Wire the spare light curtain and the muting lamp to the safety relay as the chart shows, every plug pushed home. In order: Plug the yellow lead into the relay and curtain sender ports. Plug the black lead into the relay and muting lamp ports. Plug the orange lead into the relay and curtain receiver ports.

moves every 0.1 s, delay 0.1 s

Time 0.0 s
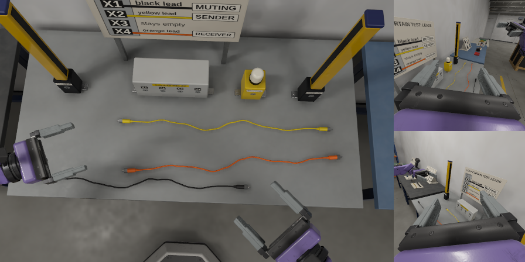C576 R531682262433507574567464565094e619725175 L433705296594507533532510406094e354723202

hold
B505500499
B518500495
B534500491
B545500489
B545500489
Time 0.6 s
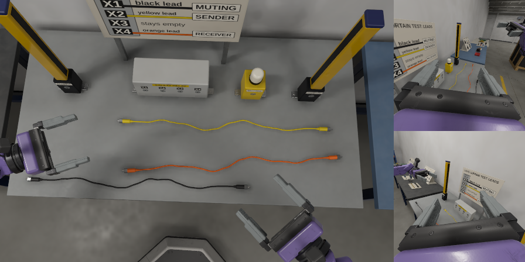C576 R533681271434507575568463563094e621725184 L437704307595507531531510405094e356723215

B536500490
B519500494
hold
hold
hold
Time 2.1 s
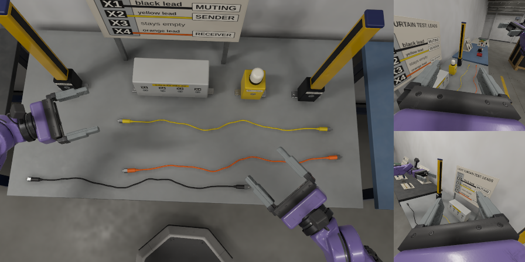C576 R537683282438508578572464560078e622725190 L441708319595507531530509405078e358724227

R518522515495517500500 L512533512497488499500
R521524517495519500500 L510532514496485499500
R521524517495520500500 L509530513495483499500
R521524517495519501500 L507527512495481499500
R521524516495519501500 L506525510495480499500
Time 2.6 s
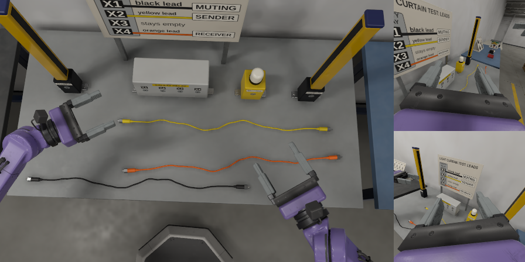C576 R546693289461514591585468541078e622727190 L446722325586508550550503413078e357726225

R520523515496518501500 L505522509496481499500
R518520513496516501500 L504520508496483499500
R515517511497514501500 L505516507496486498500
R511513508497510501500 L508512505497490498500e503483504
R508510506498508501500 L507508503498493499500e505471503
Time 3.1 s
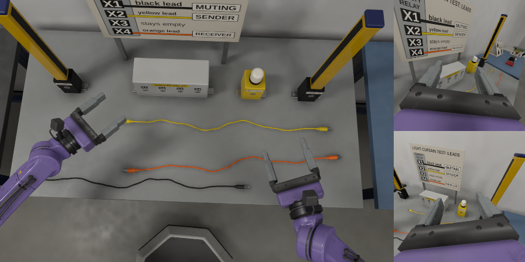C576 R553702295483518597593472522078e622725192 L448730328572510569569496428078e357725225

R506507504499506501500 L501504502499495500500
R506506504499505501500 L498504501499495500500e507461498
R505505503499505500500 L496505502498494500500e509462499
R505506504499504500500 L496506503498493500500e511463501
R505507504499505500500 L497506504498493500500e511469502
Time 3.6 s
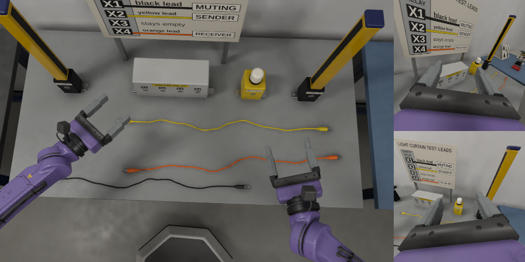C576 R556705296490520597595473515078e621724193 L448732329566511574575494434078e360710225

R506507505499505501500 L499506504498493500500e513469504
R510512507498509501500 L501510505497489499500e522457509
R516519510497514502500 L502515506496483499500e532449516
R520525512496518503500 L502520508494479499500e543445521
R522527513496519504500 L501522508494477499500e550449524
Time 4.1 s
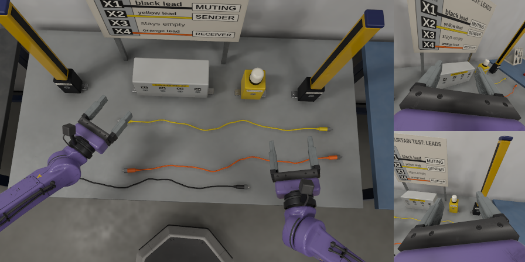C576 R561711300505523597597475501078e621721196 L448737331551514585586490450078e370691229

R521527514496520504500 L501521508494477498500e554455525
R521526514497520503500 L501520506494477498500e555463526
R520526513497520503500 L501519506494477498500
R520527512497519503500 L501519505493477499500
R521527512497519504500 L501519504493477498500
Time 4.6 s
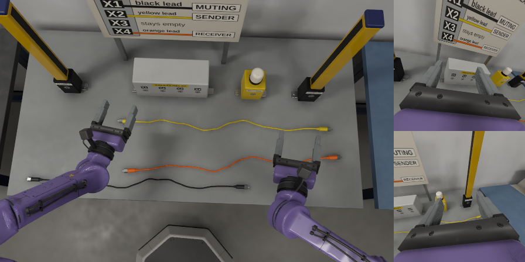C576 R570723306532529590594480473078e619715205 L448745334520522596597485483078e393676240

R521527512497519504500 L501518504493477498500
R521527512498520504500 L501518503494477498500
R519527512498520504500 L501518503494477498500
R519527512498519504500 L500518503494477498500
R519527512498519505500 L500517503494477498500e538505517
